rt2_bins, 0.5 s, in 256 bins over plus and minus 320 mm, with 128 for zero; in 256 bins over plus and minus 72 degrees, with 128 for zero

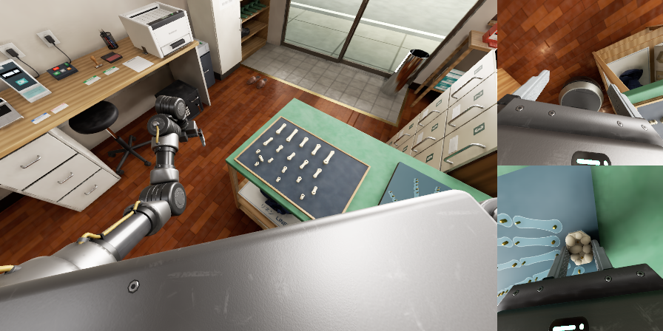R 62 -646 29, 0 0 -100, -61 79 0, 42. L 614 154 70, 0 0 -100, 0 -100 0, 110. Base. Camera 116 -14 662, 50 -10 -86, -20 -98 0

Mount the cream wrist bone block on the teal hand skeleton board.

0 128 128 128 127 128 128 129 128 128 128 128 128 128 0 128 128 128
